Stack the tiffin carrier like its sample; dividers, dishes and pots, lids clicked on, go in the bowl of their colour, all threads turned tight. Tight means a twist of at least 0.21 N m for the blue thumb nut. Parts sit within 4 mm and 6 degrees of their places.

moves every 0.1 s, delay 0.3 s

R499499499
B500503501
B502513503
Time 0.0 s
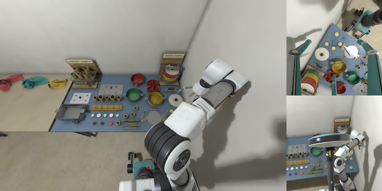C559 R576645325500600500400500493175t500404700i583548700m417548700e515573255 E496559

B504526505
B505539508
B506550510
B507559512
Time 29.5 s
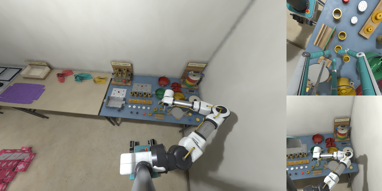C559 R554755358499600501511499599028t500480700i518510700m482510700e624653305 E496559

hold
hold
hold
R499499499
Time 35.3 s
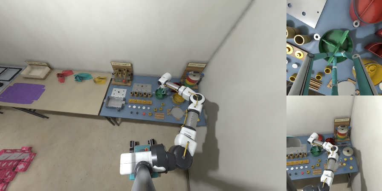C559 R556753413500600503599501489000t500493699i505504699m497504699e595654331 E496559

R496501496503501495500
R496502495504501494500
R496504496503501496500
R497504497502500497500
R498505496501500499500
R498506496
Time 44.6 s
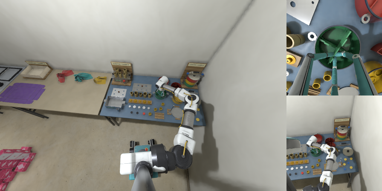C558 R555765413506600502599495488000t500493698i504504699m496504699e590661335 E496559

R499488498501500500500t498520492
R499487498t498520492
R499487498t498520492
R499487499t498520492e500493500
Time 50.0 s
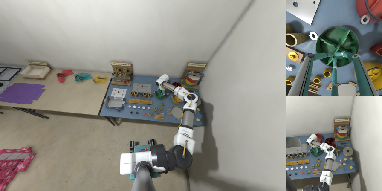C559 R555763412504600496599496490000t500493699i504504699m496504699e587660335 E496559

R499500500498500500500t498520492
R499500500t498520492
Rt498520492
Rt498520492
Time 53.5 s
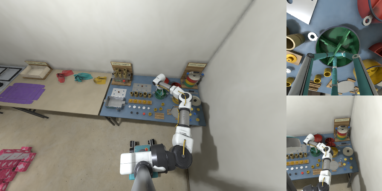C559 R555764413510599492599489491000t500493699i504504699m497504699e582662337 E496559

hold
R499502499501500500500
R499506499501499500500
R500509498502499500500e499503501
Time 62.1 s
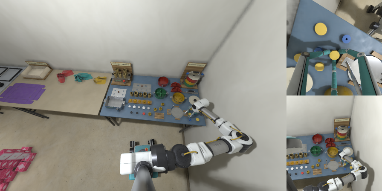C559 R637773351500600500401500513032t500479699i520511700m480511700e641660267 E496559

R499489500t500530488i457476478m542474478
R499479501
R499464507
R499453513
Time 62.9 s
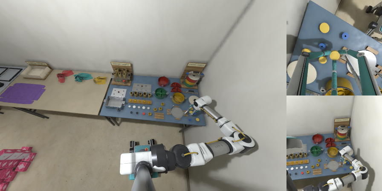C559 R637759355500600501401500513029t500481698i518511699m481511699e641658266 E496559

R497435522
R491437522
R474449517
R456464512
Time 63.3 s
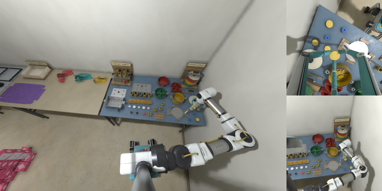C559 R637737363500600501401500513029t500481698i518511699m481511699e640656270 E496559

R441480506t500529489i457477477m543475477
R434491502
R432497499
R431499498
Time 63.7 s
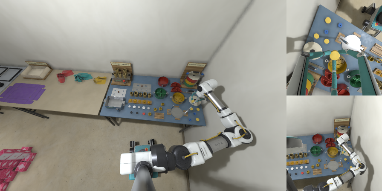C559 R625723368500600501401500513029t500481698i518511699m481511699e638654276 E496559

R431498499
R431498499
R431499499
R431499498
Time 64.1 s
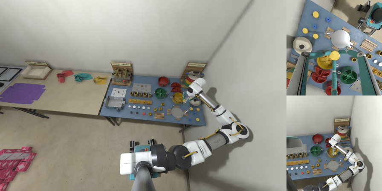C559 R602722368501600501401501513029t500481698i518511699m481511699e636654283 E496559

R431499499
R431498499
R431499499
R431499498
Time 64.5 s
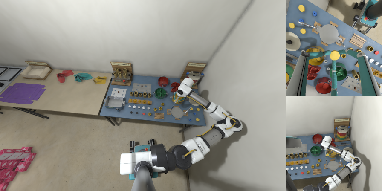C559 R579722368501600500401501513029t500481698i518511699m481511699e632654293 E496559

R431499498
R431498498
R431498499
R431499499
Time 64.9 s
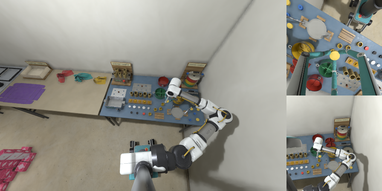C559 R556723368501600500401501513029t500481698i518511699m481511699e623655306 E496559

R432503497
R436508494
R450524486e473467521
R466539478t500529490m544476477e484464511
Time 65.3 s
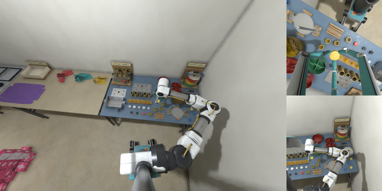C559 R533723368501600500401501513029t500481698i518511699m481511699e610656320 E496559

R484551472e496479502
R494557468e504513498
R499558470e506529497
R500554472e507530496
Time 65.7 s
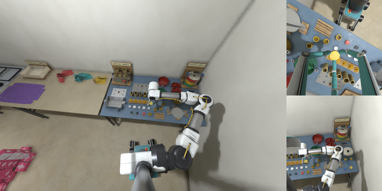C559 R519734362501600501401501513029t500481698i518511699m481511699e602648327 E496559

R499543476e504526497
R499531482e504518497
R499516490
R499507495i456478477m544476476
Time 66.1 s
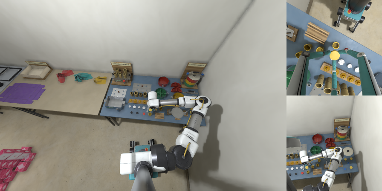C559 R519753352500600500401500513029t500481698i518511699m481511699e603657326 E496559

hold
hold
hold
hold
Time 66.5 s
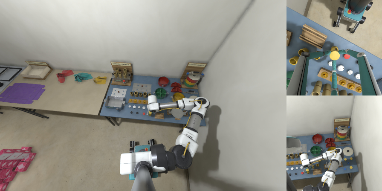C559 R519758350500600500401500513029t500481698i518511699m481511699e603660326 E496559

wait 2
R500508499
R500517498
R501524498501499500500
R500522498
R500518498
R499512499
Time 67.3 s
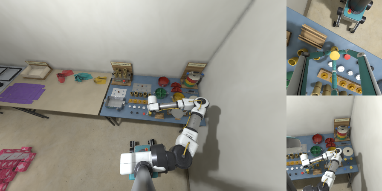C559 R519761350500600500401500513029t500481698i518511699m481511699e603663326 E496559

R499511499
R499511499
R499512498
R499515499
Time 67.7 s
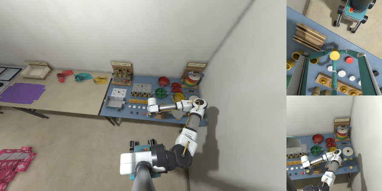C559 R519767350500600501401500512029t500481698i518511699m481511699e603666326 E496559

R500515499t500532487i459476479m542476479
R500514499
hold
hold
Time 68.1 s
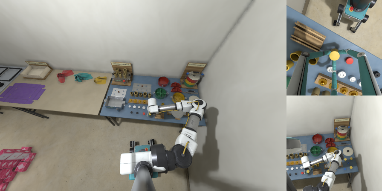C558 R519769351500600502401499512029t500480698i518510698m481511698e602667327 E496559

R500504498
R500494498
R500482498e505488498
R500471498e506480498
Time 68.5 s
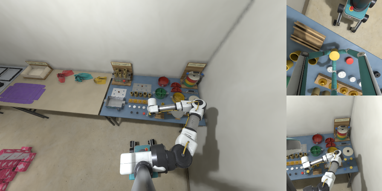C558 R519768352500600502401499512029t500480697i519510698m481510698e602667327 E496559

R499465498
R499469498
R499480499
hold
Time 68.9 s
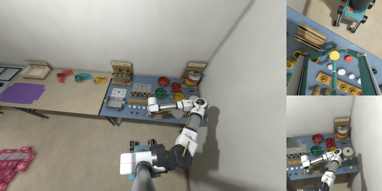C559 R519761350500600501401500512029t500480697i518510698m481511698e604662326 E496559

hold
hold
hold
hold
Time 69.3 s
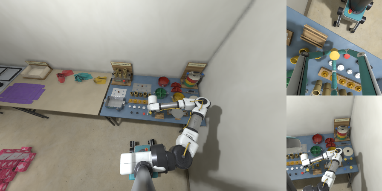C559 R519756350500600501401500512029t500480697i518510698m481511698e604659325 E496559

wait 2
R506495503500501500500
R516491509
R529486517500502500500
R540482523500503500500
R547480527500503500500
R551479529500503500500
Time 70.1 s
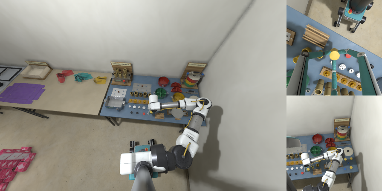C559 R524754353500600501401500513029t500480697i518510698m481511698e608658323 E496559

R552480530500503500500e525489475
R553482530500504500500e521491477
R554486530500504499500e518494480
R555489531500504499500e516496481
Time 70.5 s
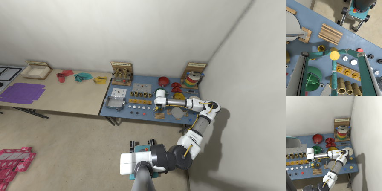C559 R541748363499600501401499517029t500480697i518510698m481511698e617654314 E496559

R555494531500503499500e512500486
R555495532500503500500e509499489
R555499531500503500500e507500491
R555498532501504500500
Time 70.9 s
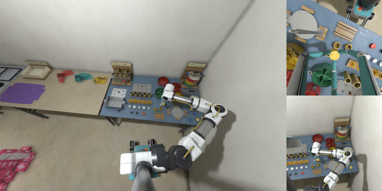C559 R559744374499600501402499522029t500480697i518510698m481511698e622653308 E496559

R555500532501504499500
R554502531501504499500
R554504532501504499500
R554506531
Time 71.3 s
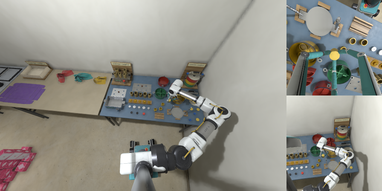C559 R578744385499600500403499526029t500480697i518510698m481511698e624653306 E496559

R555508531500503499500e489504513
R554510530500503499500
R552510530500504500500
R547510527501504500500
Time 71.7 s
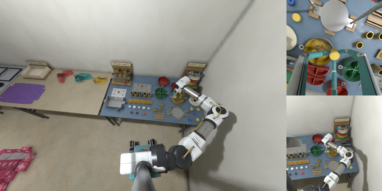C559 R597747396499600500404499529029t500480697i518510698m481511698e622655308 E496559

R538508521
R527505514501502499500
R514502507
R505499503
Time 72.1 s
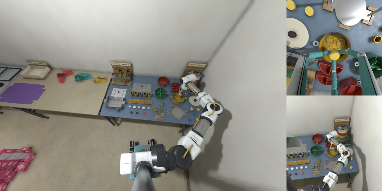C559 R614750406498600500406498533029t500480697i518510698m481511698e615657315 E496559

hold
hold
hold
hold
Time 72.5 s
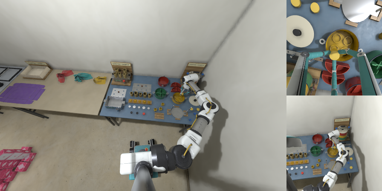C559 R618751408499600501406499534029t500480697i518510698m481511698e613658317 E496559

hold
Rt500531489i458477479m541475479
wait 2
R499506498
R499514497500499500500
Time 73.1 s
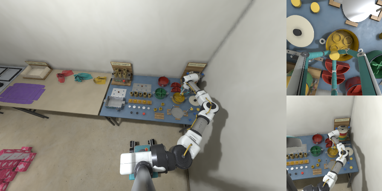C559 R618751408499600501406499534029t500480697i518510698m481510698e613658317 E496559

R499523497
R499526498
R499523498e491512507
R499519498e492510505
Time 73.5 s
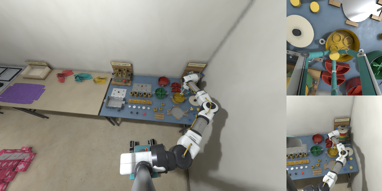C559 R618754408499600500406499534029t500480698i518510698m481510698e613660317 E496559

R499512498e493507505
R498509498
R499506499
R499505498
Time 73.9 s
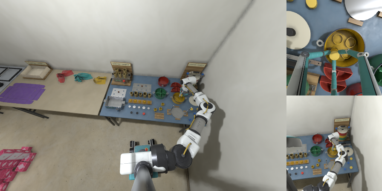C559 R618763408499600501406499533029t500480698i518510698m481510698e611663318 E496559

R499503498t500531488m543477479
hold
hold
hold
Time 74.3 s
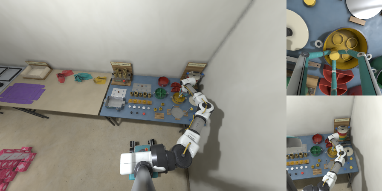C559 R618765408499600501406499534029t500480698i518510698m481510699e610665319 E496559

Rt500524492i468482486m532481486
Rt500508498i488494497m511493497
R499498498t500499500i500501500m499500500
Rt500499500i501500500m499501500
